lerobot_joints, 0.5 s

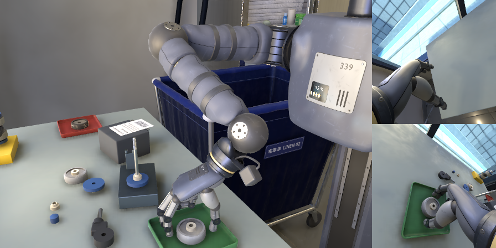R joints 97 8 -114 105 60 -89 129, 491 -6 25, 0 -1 -100, 89 -45 0, 71, tips 16 4 124, 23 90 125, 6 90 125, -10 40 66, -21 39 59. L joints 41 64 -6 122 67 -103 31, 466 363 229, 0 0 -100, -100 0 0, 96, tips 15 12 123, 21 -106 124, 4 -106 125, -13 -107 122, -28 -104 102. Torso joints 633. Base. Camera 764 430 465, -48 -79 -39, -85 52 -1
{"right_j1.pos": 96.9, "right_j2.pos": 8.4, "right_j3.pos": -113.9, "right_j4.pos": 105.4, "right_j5.pos": 60.3, "right_j6.pos": -88.7, "right_j7.pos": 129.2, "right_grip.pos": 74, "right_thumb_x.pos": 15.5, "right_thumb_y.pos": 3.8, "right_thumb_z.pos": 124.0, "right_index_x.pos": 23.2, "right_index_y.pos": 90.4, "right_index_z.pos": 125.1, "right_middle_x.pos": 5.8, "right_middle_y.pos": 90.1, "right_middle_z.pos": 125.1, "right_ring_x.pos": -10.1, "right_ring_y.pos": 40.1, "right_ring_z.pos": 66.0, "right_little_x.pos": -21.2, "right_little_y.pos": 39.2, "right_little_z.pos": 59.4, "left_j1.pos": 41.0, "left_j2.pos": 63.7, "left_j3.pos": -5.6, "left_j4.pos": 121.7, "left_j5.pos": 66.7, "left_j6.pos": -102.5, "left_j7.pos": 31.4, "left_grip.pos": 100, "left_thumb_x.pos": 15.0, "left_thumb_y.pos": 12.0, "left_thumb_z.pos": 123.1, "left_index_x.pos": 21.1, "left_index_y.pos": -105.7, "left_index_z.pos": 124.2, "left_middle_x.pos": 4.0, "left_middle_y.pos": -106.2, "left_middle_z.pos": 125.3, "left_ring_x.pos": -12.6, "left_ring_y.pos": -106.9, "left_ring_z.pos": 121.5, "left_little_x.pos": -28.2, "left_little_y.pos": -104.4, "left_little_z.pos": 102.2, "t1.pos": 633.0, "forward.pos": 0.0, "left.pos": 0.0, "turn_left.pos": 0.0}

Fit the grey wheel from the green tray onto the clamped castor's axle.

{"right_j1.pos": 96.9, "right_j2.pos": 8.4, "right_j3.pos": -113.8, "right_j4.pos": 105.4, "right_j5.pos": 60.3, "right_j6.pos": -88.7, "right_j7.pos": 129.2, "right_grip.pos": 54, "right_thumb_x.pos": 14.8, "right_thumb_y.pos": 14.3, "right_thumb_z.pos": 124.0, "right_index_x.pos": 23.2, "right_index_y.pos": 79.8, "right_index_z.pos": 125.1, "right_middle_x.pos": 6.6, "right_middle_y.pos": 80.3, "right_middle_z.pos": 125.2, "right_ring_x.pos": -10.2, "right_ring_y.pos": 40.1, "right_ring_z.pos": 66.1, "right_little_x.pos": -21.6, "right_little_y.pos": 38.9, "right_little_z.pos": 59.4, "left_j1.pos": 41.0, "left_j2.pos": 63.7, "left_j3.pos": -5.6, "left_j4.pos": 121.7, "left_j5.pos": 66.7, "left_j6.pos": -102.5, "left_j7.pos": 31.4, "left_grip.pos": 100, "left_thumb_x.pos": 15.0, "left_thumb_y.pos": 12.0, "left_thumb_z.pos": 123.1, "left_index_x.pos": 21.1, "left_index_y.pos": -105.7, "left_index_z.pos": 124.2, "left_middle_x.pos": 4.0, "left_middle_y.pos": -106.2, "left_middle_z.pos": 125.3, "left_ring_x.pos": -12.6, "left_ring_y.pos": -106.9, "left_ring_z.pos": 121.5, "left_little_x.pos": -28.2, "left_little_y.pos": -104.4, "left_little_z.pos": 102.2, "t1.pos": 633.0, "forward.pos": 0.0, "left.pos": 0.0, "turn_left.pos": 0.0}
